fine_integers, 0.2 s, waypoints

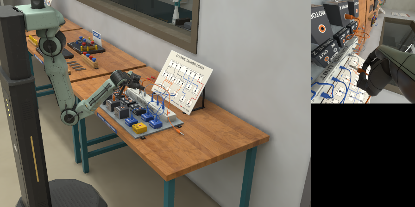R 556 -70 182, 86 -10 -49, 12 99 0, 1, tips 24 41 128, 25 68 131, 8 54 75, -13 52 67. Base. Camera -472 -1844 1078, 48 76 -44, 85 -53 1
55586,-7013,18161,1226,20846,-745,65,2397,4121,12817,2548,6775,13113,807,5418,7540,-1338,5183,6738,0,0,0

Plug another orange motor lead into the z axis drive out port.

55522,-6738,13561,1071,20931,-595,55,2596,5020,12421,2621,5942,12696,807,5421,7532,-1339,5151,6670,-96,0,-2
